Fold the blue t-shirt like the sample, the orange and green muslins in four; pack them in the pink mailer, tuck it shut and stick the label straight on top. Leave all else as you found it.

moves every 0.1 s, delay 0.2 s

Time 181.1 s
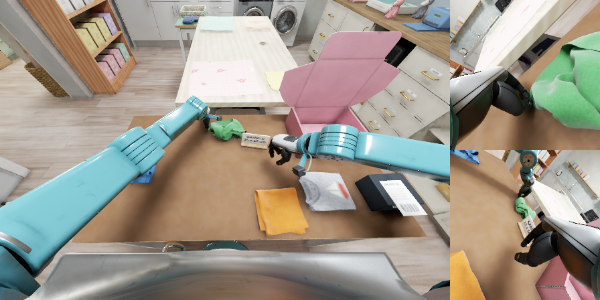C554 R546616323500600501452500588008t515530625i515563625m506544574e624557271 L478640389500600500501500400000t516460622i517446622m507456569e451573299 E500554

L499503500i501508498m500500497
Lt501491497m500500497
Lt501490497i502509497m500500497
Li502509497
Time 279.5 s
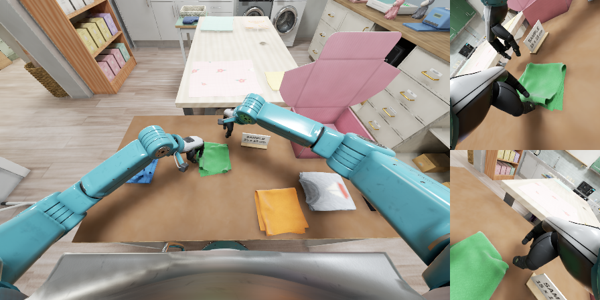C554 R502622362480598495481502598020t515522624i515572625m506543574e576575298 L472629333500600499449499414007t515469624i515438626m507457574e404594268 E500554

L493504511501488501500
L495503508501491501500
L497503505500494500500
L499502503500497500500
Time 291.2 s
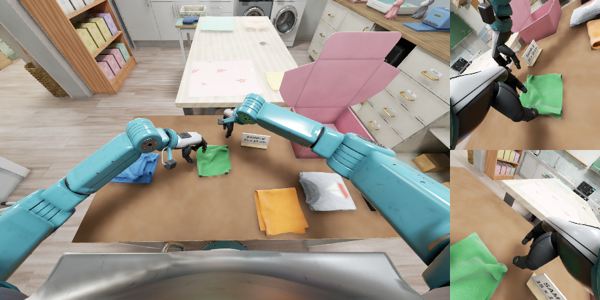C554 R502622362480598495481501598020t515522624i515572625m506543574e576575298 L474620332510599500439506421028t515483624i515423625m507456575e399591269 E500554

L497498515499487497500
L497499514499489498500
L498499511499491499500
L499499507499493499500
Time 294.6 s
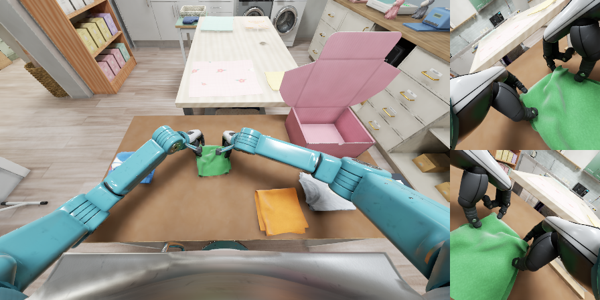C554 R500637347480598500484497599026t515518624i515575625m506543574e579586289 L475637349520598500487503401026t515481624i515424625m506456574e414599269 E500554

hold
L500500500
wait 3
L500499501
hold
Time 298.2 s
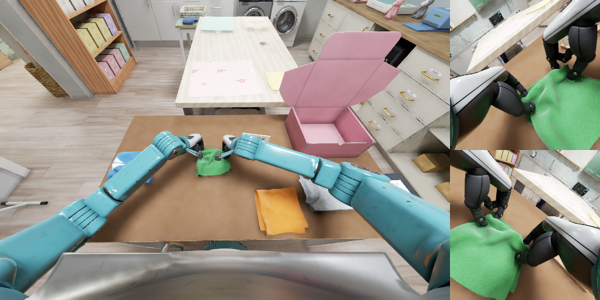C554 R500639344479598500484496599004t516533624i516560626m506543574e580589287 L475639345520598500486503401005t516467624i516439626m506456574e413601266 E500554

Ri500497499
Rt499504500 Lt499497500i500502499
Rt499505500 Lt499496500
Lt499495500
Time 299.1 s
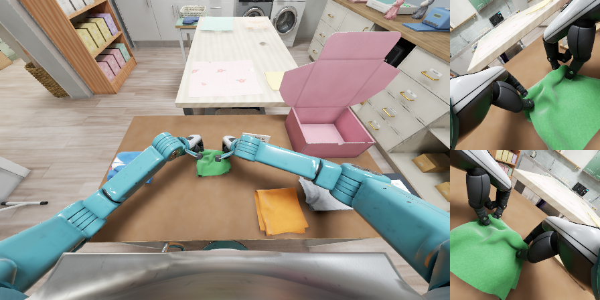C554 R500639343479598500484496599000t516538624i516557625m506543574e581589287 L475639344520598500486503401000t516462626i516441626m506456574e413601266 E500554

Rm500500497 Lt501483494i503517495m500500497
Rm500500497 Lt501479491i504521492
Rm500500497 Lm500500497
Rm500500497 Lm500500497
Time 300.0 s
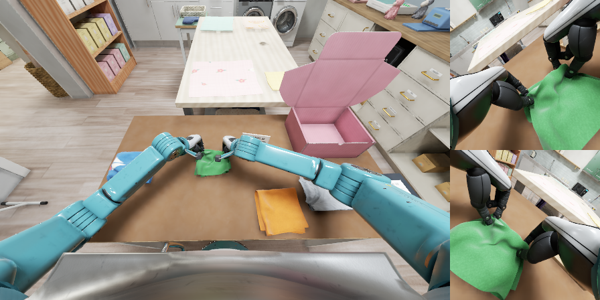C554 R500639343479598501484496599000t515538624i516555625m506544565e581589287 L474639345520598501487503401000t518458624i519444626m506456567e413601266 E500554

R501500498m500501498 L500499498m500500497
R501495497501500499500t502516494 L500495497501500500500
R501490496502500499500 L500490496502500500500m500499498
R501486496502500500500 L500486496503500500500
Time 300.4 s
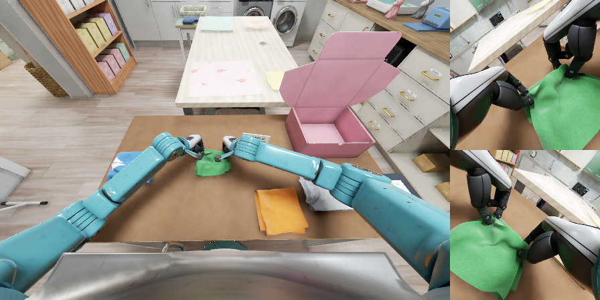C554 R500638342480598501484495599000t515538624i516554625m506545563e581589286 L474638343520598502486504401000t518458624i519444626m506456564e412601265 E500554

R500484496503499500500 L500483496503500500500
R500483496503499500500 L499483495503500500500
R500482495503500500500 L499483495503500500500
R500483496503500500500 L500484495503500501500
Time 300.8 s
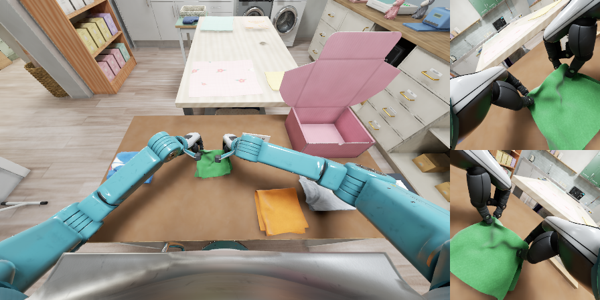C554 R501632340480598505483492598000t515539624i516554625m506545563e583588286 L474632342520598506486508401000t518458624i519444626m506455563e411601264 E500554

R500486496 L500486496502500501500
R500489497502500499500 L500489497502500500500
R500492498 L500492498
R500495499 L500495498
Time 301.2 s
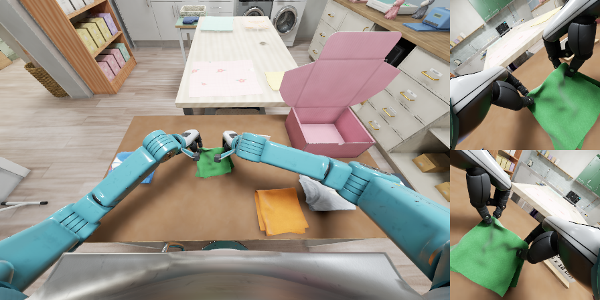C554 R501625339481598509483488598000t515539624i516555625m506545563e584587287 L474625340519598510486512402000t518458624i519444626m506455563e409600264 E500554

hold
hold
hold
hold
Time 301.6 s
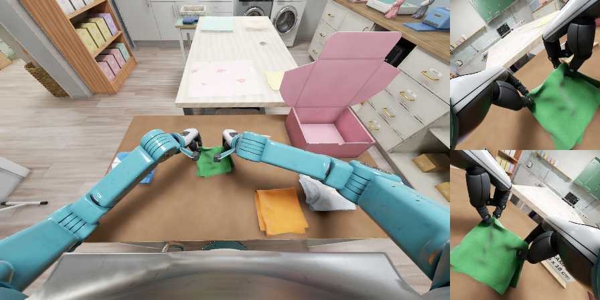C554 R501624339481598509483488598000t515539624i516555625m506545563e584587287 L474624340519598510486512402000t518458624i519444626m506455563e409600264 E500554

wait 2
R500496499501500500500e502496502 L500496499501500500500
R500492498 L500492497502501500500
R500486496502499500500 L499486496502501500500
R500482495503499501500 L500482495503500500500
R501477496504500501500 L501477495504500500500
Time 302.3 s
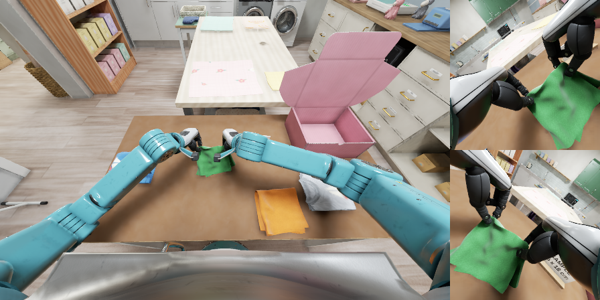C554 R501621338481598510483486598000t515539624i516555625m506545563e585585288 L474621339519597511486514402000t518458624i519444626m506455563e408600264 E500554

R501475497504500500500 L501475495504501500500
R501474497505500500500 L501474497504501500500
R501474498505500500500 L501474498504500500500
R501474499504500500500e501490507 L501474499504500500500
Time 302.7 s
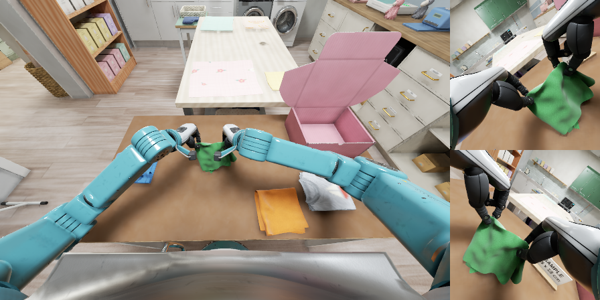C554 R501611337480597516483480596000t515539624i516555625m506545563e586584289 L475611337519597517485520403000t518458624i519444626m506455563e408599265 E500554

R501474501504500500500e501489508 L501474500504500500500
R502475502504500500500e501490507 L502474501504500500500t499483493
R503475503504500500500e501490506 L504475502504500500500
R504475505504500500500e501489506 L504475505504500500500
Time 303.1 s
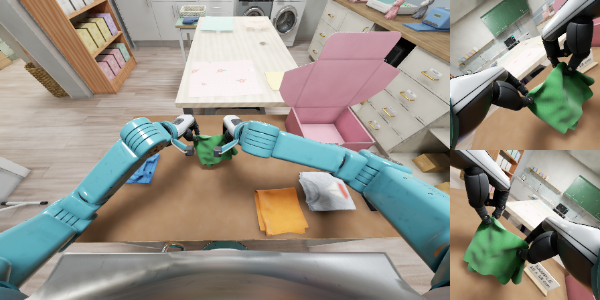C554 R501601337480595522483474595000t515539624i516555625m506545563e586580292 L475601337519596522485525404000t518458624i519444626m506455563e408597269 E500554

R504474507504500500500e502489507 L504475506504500500500
R504475508504500500500e502489507 L504475507504500500500e504491516
R504476509504500500500 L505475508504500500500
R505477510504500500500 L505477509504500500500
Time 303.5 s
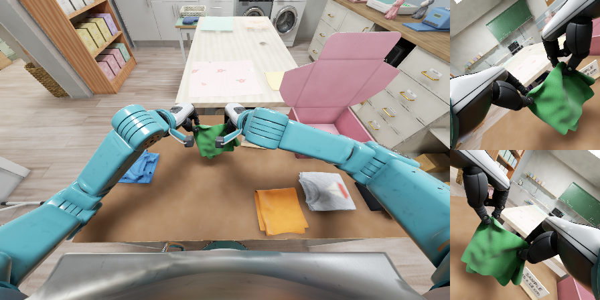C554 R503590339480594527483469593000t515539624i516555625m506545563e587575294 L477590340519594528485531406000t518458624i519444626m506455563e411594275 E500554

R505481509503500500500 L504481509504500500500
R503485507503500500500 L503485507
R502490505 L502490505502500500500
R501495503 L501495503
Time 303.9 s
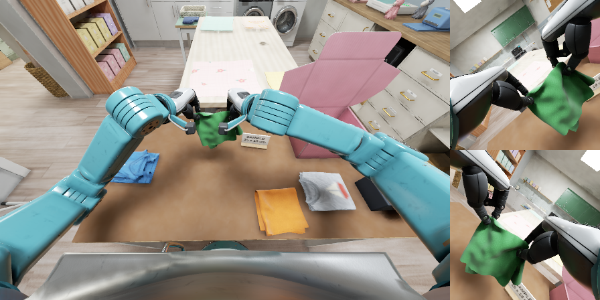C554 R505581344480592533483464592000t515539624i516555625m506545563e588571296 L479581344519592533485536408000t518458624i519444626m506455563e413591280 E500554

hold
hold
hold
hold
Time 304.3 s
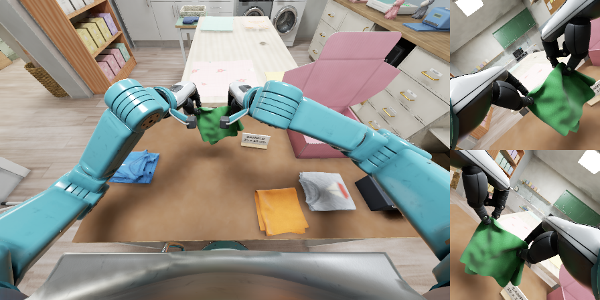C554 R505580344480592533483463591000t515539624i516555625m506545563e588570296 L479579345519592534485537408000t518458624i519444626m506455563e414590281 E500554

B500498500
B500491500
R501500500 B500482500
B499472500
B499463501
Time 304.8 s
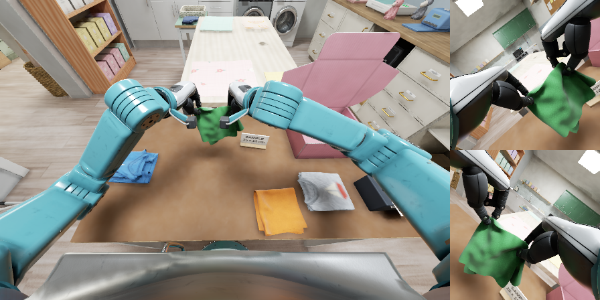C554 R505580344480592533483463591000t515539624i516555625m506545563e588571296 L479579345520592534485537408000t518458624i519444626m506455563e415590281 E500554

B499456501
B499449501
B498444500
B498439500
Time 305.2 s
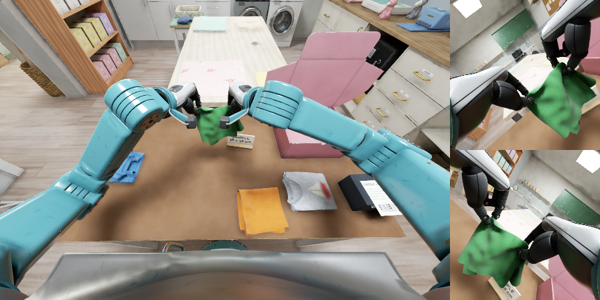C554 R505580344480592533483463591000t515539624i516555625m506545563e588570296 L479580345519592534485537408000t518458624i519444626m506455563e414590281 E500554

B498436501
B498434501
B499433501
B499434501
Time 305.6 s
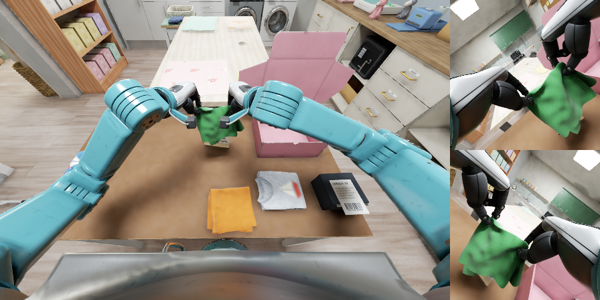C554 R505580344480592533483463591000t515539624i516555625m506545563e588571296 L479579344519592534485537408000t518458624i519444626m506455563e414590281 E500554

B498436501
B498439501
B499444501
B499450500
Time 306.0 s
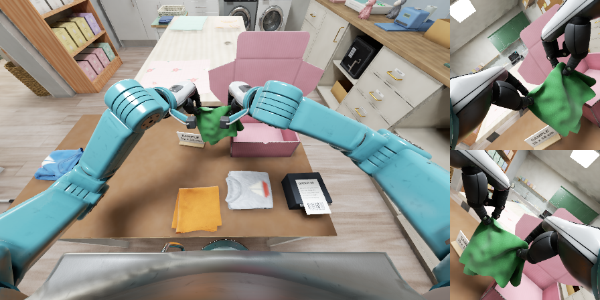C554 R505580344480592533483463591000t515539624i516555625m506545563e584571296 L479579345519592534485537408000t518458624i519444626m506455563e411590282 E500554

B499457500
B499465501
B499474501
B499483500
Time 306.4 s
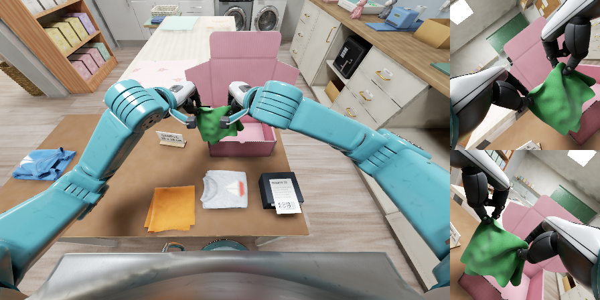C554 R505580344479592533483463591000t515539624i516555625m506545563e586571296 L479579345519592534485537408000t518458624i519444626m506455563e412590281 E500554

B500492500
hold
hold
hold
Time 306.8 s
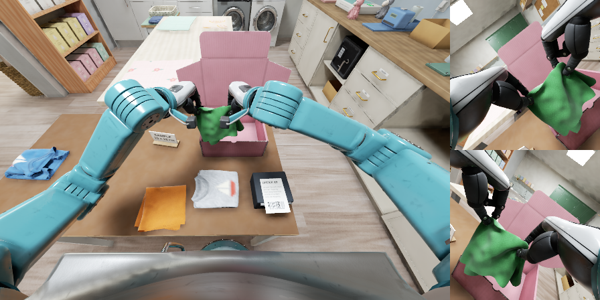C554 R505580344479592533483463591000t515539624i516555625m506545563e588571296 L479579345519592534485537408000t518458624i519444626m506455563e414590281 E500554

hold
hold
hold
hold
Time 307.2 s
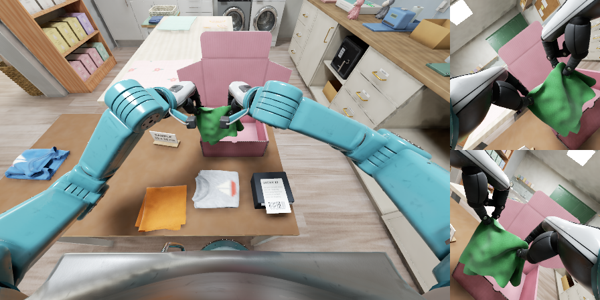C554 R505580344480592533483463591000t515539624i516555625m506545563e588571296 L479579345519592534485537408000t518458624i519444626m506455563e414590281 E500554

hold
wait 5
R504500504 L504500504
R509500508 L509500508
R515501513 L515500512
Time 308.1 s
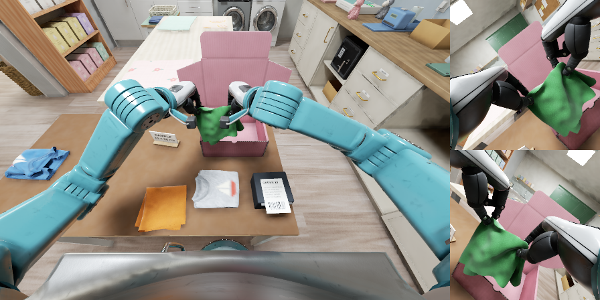C554 R506580345480592533483463591000t515539624i516555625m506545563e588570296 L479580345519592534485537408000t518458624i519444626m506455563e415590282 E500554

R518502516499501500500 L519500515499500500500
R520503518 L521500518
R520504518498501500500 L522500519498501500500
R520506517498500500500 L520500516498501500500
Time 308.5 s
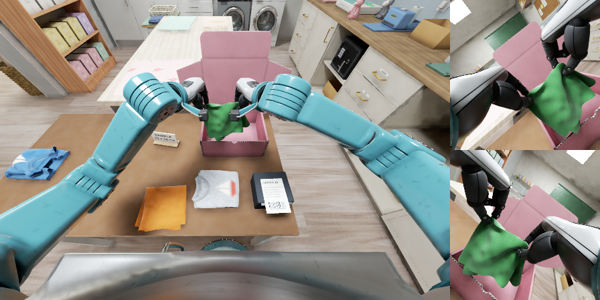C554 R513580351480592533484464592000t515539624i516555625m506545563e593570294 L487580351519592533485536408000t518458624i519444626m506455563e422588286 E500554

R516507513498500500500 L516500513498500500500
R512509508497500501500 L512502508497500499500
R509511505497500500500 L509505505497500499500
R506517503496500500500 L507512503496500500500
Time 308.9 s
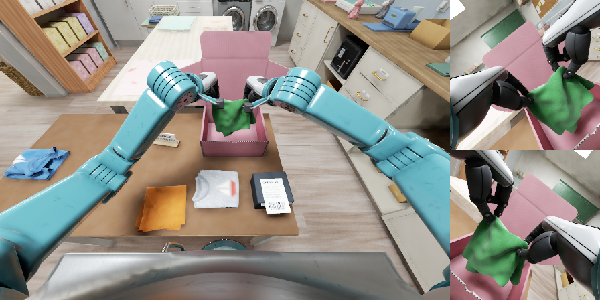C554 R520584357480594528484468593000t515539624i516555625m506545563e598569292 L494580357520594528485532406000t518458624i519444626m506455563e429586291 E500554

R505523502495501500500 L506519502495500500500e498498501
R504528502494500500500 L504525501494500500500e492497501
R503530501494500500500 L502527502494500500500e495501499
R502529501494500500500e500505497 L502527501494500500500e499505496
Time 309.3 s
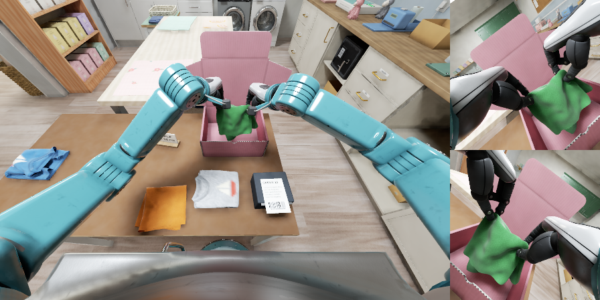C554 R522592358480595522484474595000t515539624i516555625m506545563e599572290 L496587358519595522485526405000t518458624i519444626m506455563e429585291 E500554

R501528501494500500500 L501527500494500500500
R501528500494500500500 L500527500495500500500
R500529499495500500500 L500527500495500500500
R500527500495500500500 L500526500495500499500
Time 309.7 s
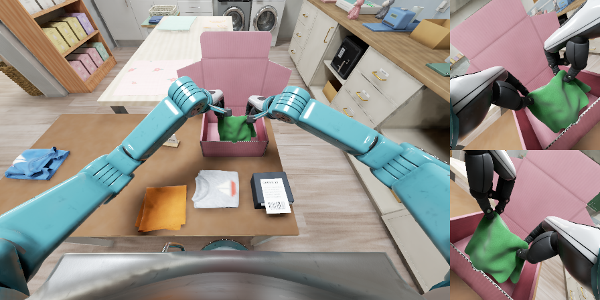C554 R523605358480597514484483597000t515539624i516555625m506545563e598574289 L497599358519597514485517403000t518458624i519444626m506455563e429588289 E500554

R500524500496500500500 L500525500495500499500
R500520503497500500500 L499522504496500500500
R500517507497500500500 L500519509
R500514513 L500516517498500500500
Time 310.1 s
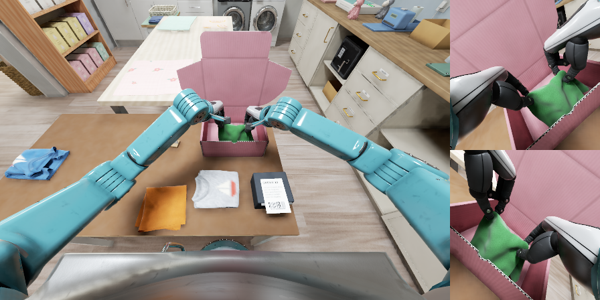C554 R522616358480598507484489598000t515539624i516555625m506545563e596578288 L497611358520598507485510402000t518458624i519444626m506455563e430590287 E500554

R500512517499500500500 L500515523
R500512518499500500500 L499515525
R500513517 L500516523
R501513516 L499516522
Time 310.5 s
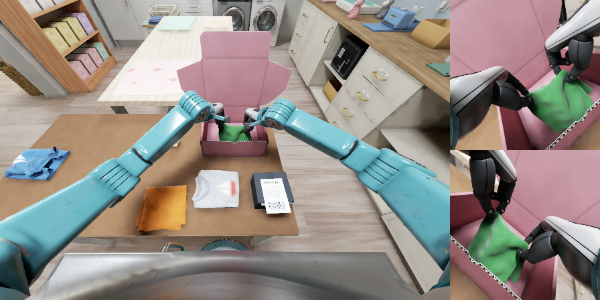C554 R522621364480598505484492598000t515539624i516555625m506545563e592578290 L497617366520598505485508402000t518458624i519444626m506455563e433588289 E500554

R500514515502501500500 L500517520501500500500
R500514515 L500518519502500500500
R500515513502500500500 L500519517503500500500
R500514511503500500500 L500518513503499500500
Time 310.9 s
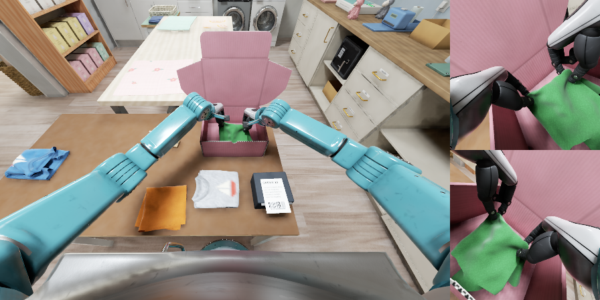C554 R522627371480598506484491598000t515539624i516555625m506545563e587579291 L497624375520598506484509402000t518458624i519444626m506455563e438586291 E500554

R500513508 L500517510
R500510505502500500500e497500501 L500513507502500500500
R500507503 L500509505
R501503502 L500505502
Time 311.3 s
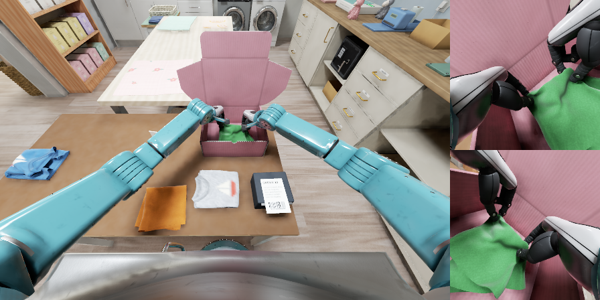C554 R522632375480598509484487598000t515539624i516555625m506545563e584580292 L497631380520598509485512402000t518458624i519444626m506455563e442586292 E500554

L500502500501500500500
hold
L499500500
hold
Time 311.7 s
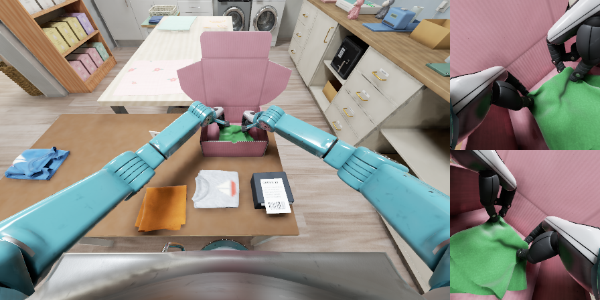C554 R522633375480598510484487598000t515539624i516555625m506545563e584580292 L497632380520598510485513402000t518458624i519444626m506455563e442586292 E500554

R500500500
hold
R500501502499500500500 L500501500
R500502504498500500500 L500502500
R500503505497500500500 L501503500
R500503504496500500500 L501503500
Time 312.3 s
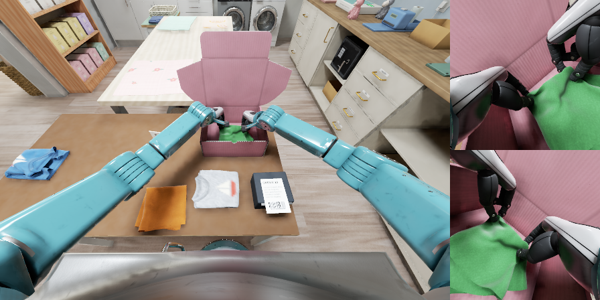C554 R522633376480598508484489598000t515539624i516555625m506545563e583580293 L497633380520597510485513402000t518458624i519444626m506455563e442586292 E500554

R500502504496500500500 L500503500
R500502505497500500500 L500503500499500500500
R500503505497500500500 L501503499
R500503504497500500500 L501502500
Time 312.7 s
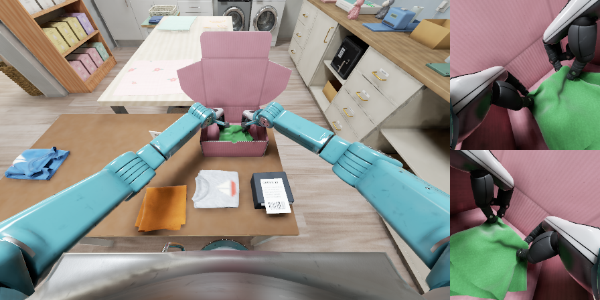C554 R523635377480598503484494599000t515539624i516555625m506545563e580578295 L497634380520598510485513402000t518458624i519444626m506455563e443586292 E500554

hold
R500500501
hold
hold
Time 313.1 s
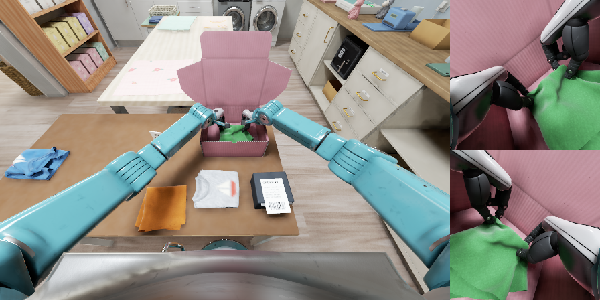C554 R522635378480598500484496599000t515539624i516555625m506545563e578578296 L497635380520598509485512402000t518458624i519444626m506455563e443586292 E500554

hold
Rt501513495i502487495m500500501 Lt498486494i500515493
Rt501502498i501499498m500498503 Lt498498498i499504497m500501505
Rt500488500i499512500m500500506 Lt498513500i498491499m500500506
Rt500484501i499516501m500499506 Lt499518501i499487500m500501509
Rt499482501i498517501m500500505 Lt498519501i498486501
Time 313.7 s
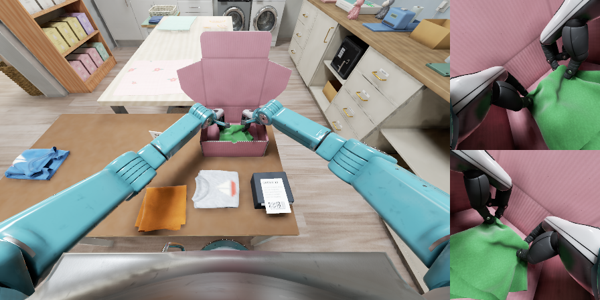C554 R522635378480598500484496599003t516534623i516560625m506544567e578578296 L497635380520598509485512402000t516463624i517441625m507456568e443586292 E500554

Rt499491500i499509500m500500502 Lt499510500i499492500m500501505
Rt500497500i500503500m500500502 Li500498500m500500502
Rm500500502
Ri500499500m500500502 Lt500499500m500500501
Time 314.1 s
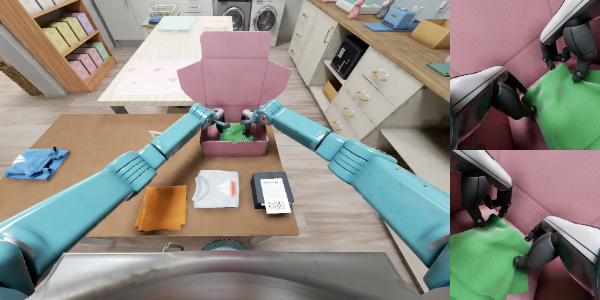C554 R522635378480598500484496599021t515522624i515572626m506544571e578578296 L497635380520598509485512402018t515476624i516430625m507457574e443586292 E500554

Rm500500502
Rm500500502
Rm500500502
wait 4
R500498502501500500500 L500498500
R500496504503500500500 L500495500501500500500
R500492507504500500500 L500491500502499500500
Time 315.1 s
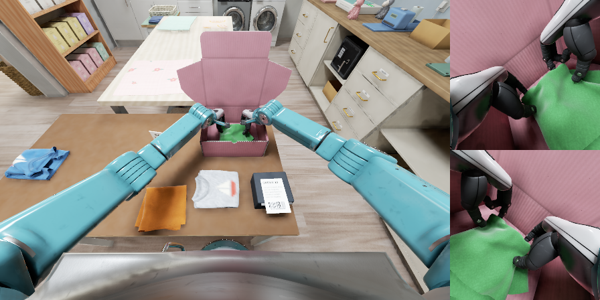C554 R522635379480598501484495599021t515522624i515572625m506543574e578578296 L497634380520598510485513402017t515475624i516430625m507457574e443586292 E500554

R501490507505500499500 L500489499502499500500
R500487505505500499500 L499486499502500500500
R501485501504500500500 L498484498502501500500
R501483500503499500500 L498482496e489499501
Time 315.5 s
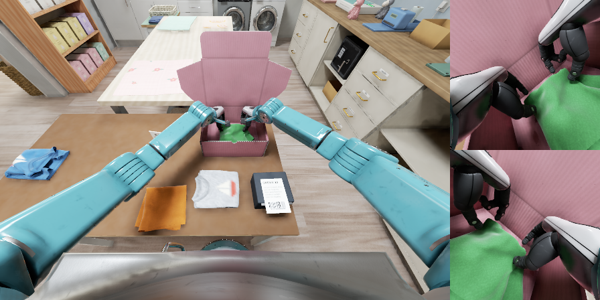C554 R522631381481598507484490598021t515522624i515572625m506543574e579577296 L497630380520597512485515402017t515475624i516430625m507457574e441587291 E500554

R502483499 L498482495501501500500e488499501
R501482499501499500500 L496482494502501500500e488500499
R502482498501499500500 L495482493
R502481498502499500500 L495483494501501500500
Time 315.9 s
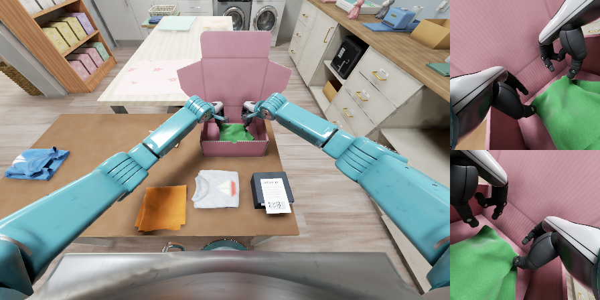C554 R523623381481598510483486598021t515522624i515572625m506543574e583575296 L496621378520597515484518403017t515475624i516430625m507457574e436587291 E500554

R503483497502499500500 L495483495500501500500
R503483497 L495484495
R503483495501499500500 L495484495500501500500
R505483494501499500500 L493484495
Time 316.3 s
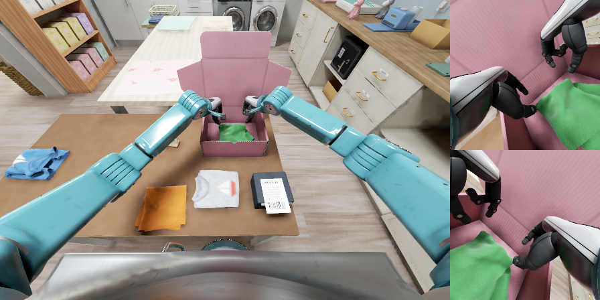C554 R524616380480597512482484597021t515522624i515572625m506543574e586573295 L494615376520597515483519403017t515475624i516430625m507457574e432586291 E500554

R505483493501499500500 L493484496
R505484494 L493486496500501500500
R504486494 L494489496
R504490495501500500500 L495492497
